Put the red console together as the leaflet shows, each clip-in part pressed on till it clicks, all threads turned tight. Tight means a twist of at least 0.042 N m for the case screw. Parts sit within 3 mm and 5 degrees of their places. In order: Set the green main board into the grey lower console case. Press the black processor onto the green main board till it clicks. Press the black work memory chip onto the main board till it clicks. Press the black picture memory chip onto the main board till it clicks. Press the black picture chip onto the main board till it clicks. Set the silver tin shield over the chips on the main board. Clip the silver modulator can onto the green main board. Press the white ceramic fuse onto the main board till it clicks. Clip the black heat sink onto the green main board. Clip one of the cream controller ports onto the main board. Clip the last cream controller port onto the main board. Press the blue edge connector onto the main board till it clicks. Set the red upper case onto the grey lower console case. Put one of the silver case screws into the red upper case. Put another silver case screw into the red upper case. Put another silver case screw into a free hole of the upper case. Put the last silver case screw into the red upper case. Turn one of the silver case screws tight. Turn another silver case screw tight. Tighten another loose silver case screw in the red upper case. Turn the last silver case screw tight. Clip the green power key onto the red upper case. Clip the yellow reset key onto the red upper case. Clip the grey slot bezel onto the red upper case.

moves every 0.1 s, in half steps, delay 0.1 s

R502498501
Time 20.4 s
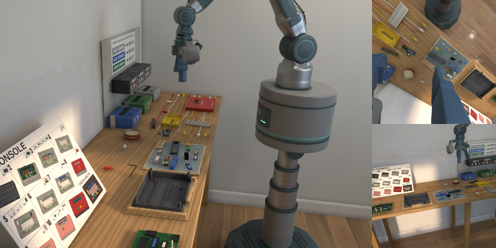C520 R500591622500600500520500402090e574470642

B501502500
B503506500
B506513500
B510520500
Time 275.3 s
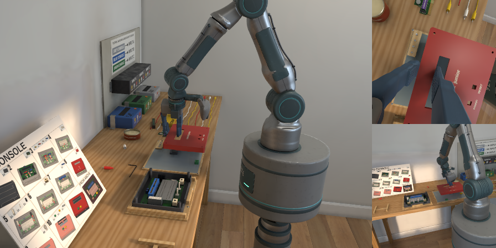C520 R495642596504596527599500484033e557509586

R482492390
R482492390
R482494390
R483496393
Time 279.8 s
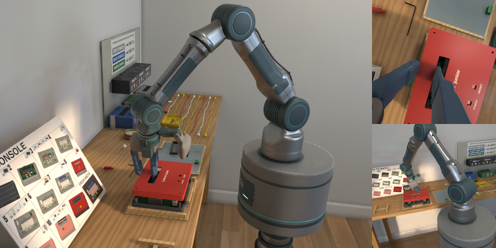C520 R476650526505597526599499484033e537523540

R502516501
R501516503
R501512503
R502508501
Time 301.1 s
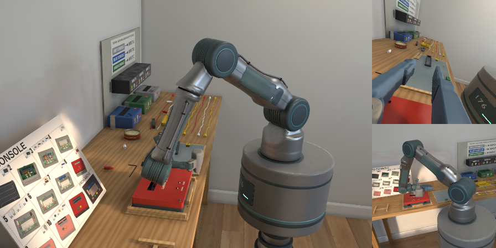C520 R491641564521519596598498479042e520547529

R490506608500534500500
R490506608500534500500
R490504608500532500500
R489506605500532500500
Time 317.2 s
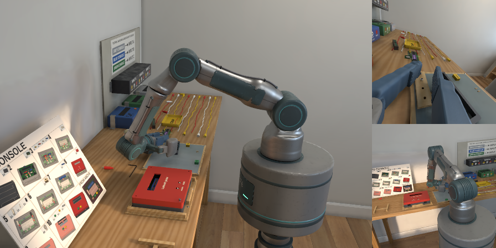C520 R485654622553518583584500446042e502563569

R500488513497528501500
R500490513498530499500
R501494512498528499500
R501504507500520500500
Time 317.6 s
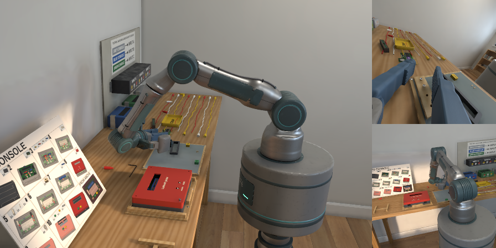C520 R484652625569519570571499430042e501567576

R500508504500512500500
R502508501
R502500501500502500500
hold
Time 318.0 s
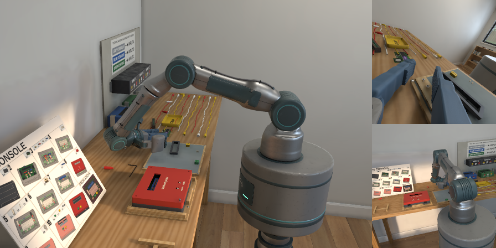C520 R484654626575519564565498424042e500571578

hold
R503498497
hold
hold
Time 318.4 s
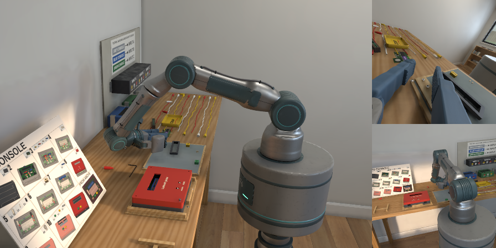C520 R484654626575519564565498424042e500571578

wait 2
R500504500500500500470
R498512499
R498516499
R501512498
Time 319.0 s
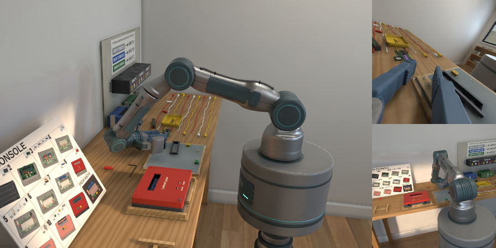C520 R484657626575519564565498424020e499573578

R503506499
R502500501
hold
hold
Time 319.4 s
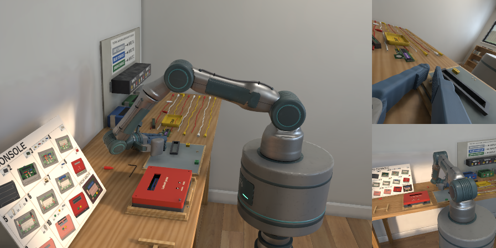C520 R483658626575519564565498424012e499574579

R501498498500500500497
hold
hold
hold
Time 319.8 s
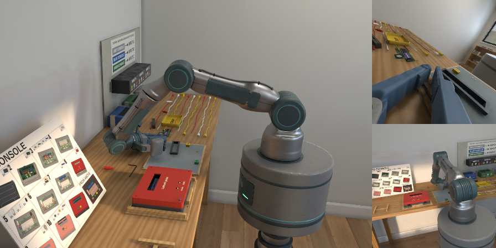C520 R483658626575519564565498424008e499574579

hold
R503498499
R503500499
R503502499
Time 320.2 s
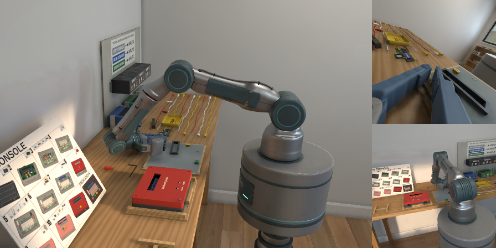C520 R483658626575519564565498424008e499574579

hold
hold
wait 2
R503498499
R503498497
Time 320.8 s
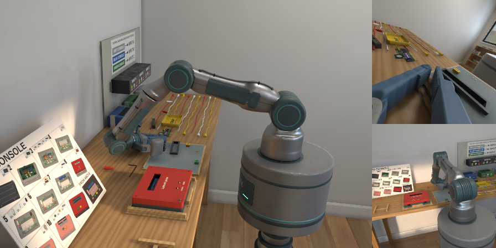C520 R483658626575519564565498424008e499575579

hold
R503500497
hold
R503502499
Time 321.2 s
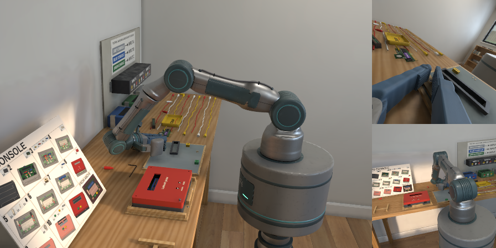C520 R483658626575519564565498424008e499574578

hold
hold
hold
R503498497
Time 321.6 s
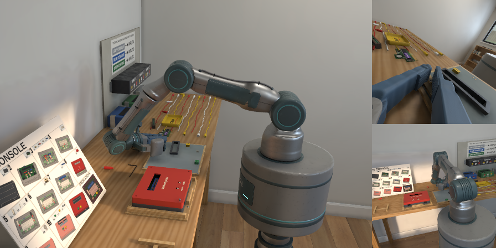C520 R483658626575519564565498424008e498575579

R505498498
hold
R505502498
hold
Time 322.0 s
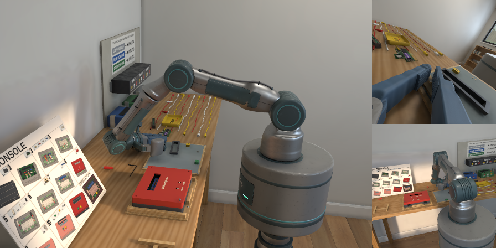C520 R483658626575519564565498424008e499574578

R504502500500500500500
hold
hold
hold
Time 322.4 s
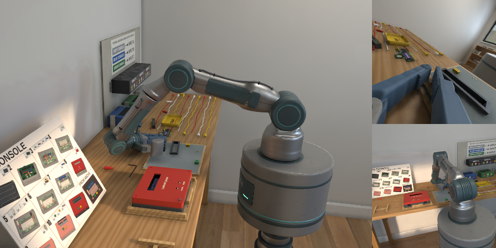C520 R483658626575519564565499424008e499574578

R505502498498500499497
hold
hold
hold
hold
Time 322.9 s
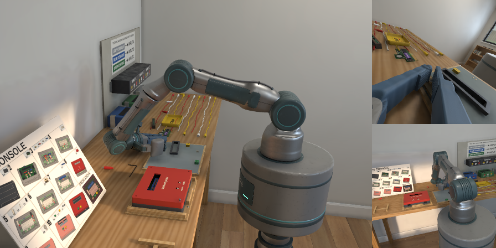C520 R484658626575519564565498424004e499574578

R503502499
hold
hold
hold
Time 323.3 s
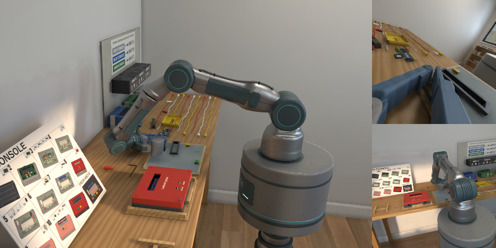C520 R484658626575519564565498424004e499574578

hold
hold
R503498499
R503496499
R503494499
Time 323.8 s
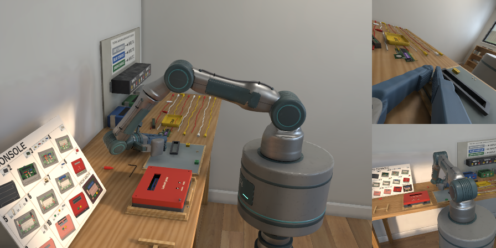C520 R484658626575519564565498424004e499574578

R503492499
R503492497
hold
hold
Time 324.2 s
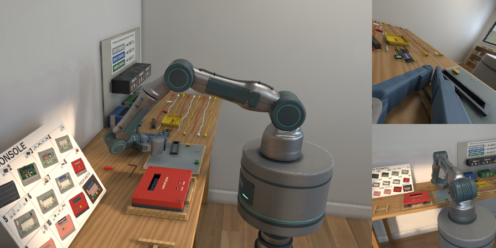C520 R484657626575519564565498424004e499573578

hold
R503494499
R503488499
R503484499
R501478498
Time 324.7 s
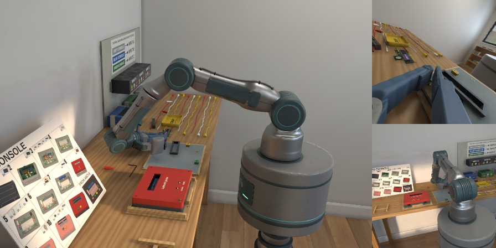C520 R484655626575519564565498424004e499572578

R501462494502498501500
R500444485502496501500
R495436458500488500500
R491440430500480500500
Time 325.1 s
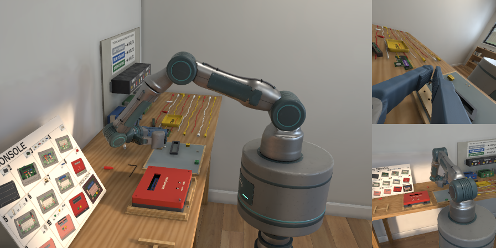C520 R483646622572519567568498427004e502563575

R488456406500474500500
R487476399500472500500
R484490396500470500500
R484494396502470501500
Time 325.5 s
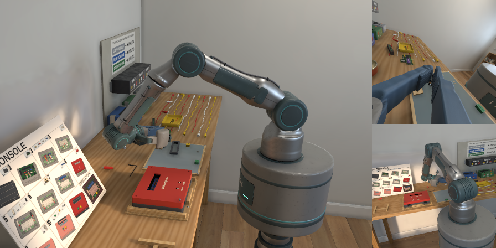C520 R480640602556519580582498443004e506555557

R485496394500470500500
R485496394500472500500
R483496395499472502500
R483496395499470502500
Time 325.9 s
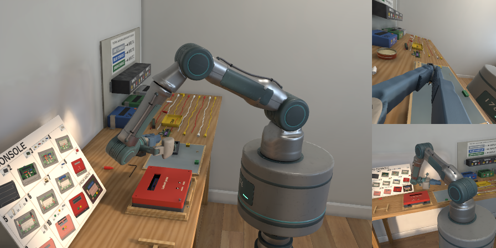C520 R477639579537519591593499462004e511554540

R484496396500470500500
R485498394500470500500
R483498395500470500500
R483496395500470500500
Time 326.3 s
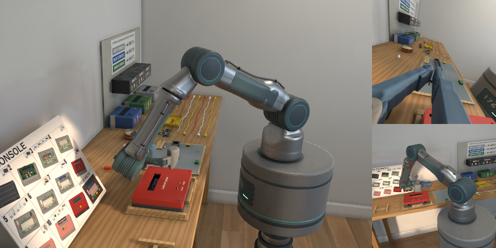C520 R473639556516519597599499484004e518554524

R483496395500470500500
R483496395499468502500
R483496395500468500500
R483496395500470500500
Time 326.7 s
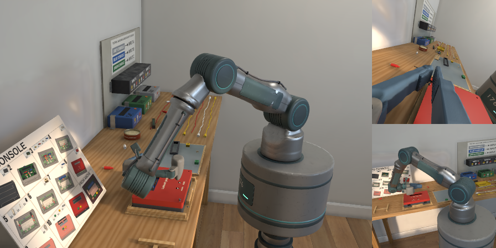C520 R470639533493519598600499507004e525557511

R483496395500470500500
R484498396499470502500
R485504405499472502500
R486514421500476500500
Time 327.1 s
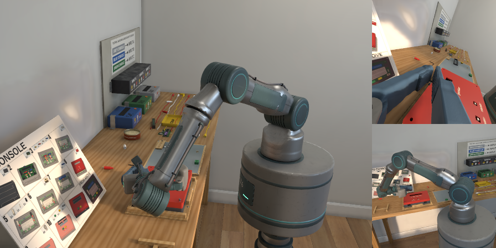C520 R467639511473519595596500527004e532562500

R490524449500482500500
R495530473500490500500
R499520493
hold
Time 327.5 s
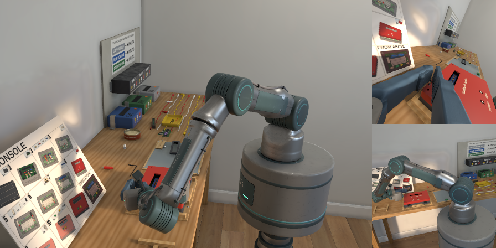C520 R465645503466518592594499535004e534567496

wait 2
R501498503
hold
R500498504
R499498506
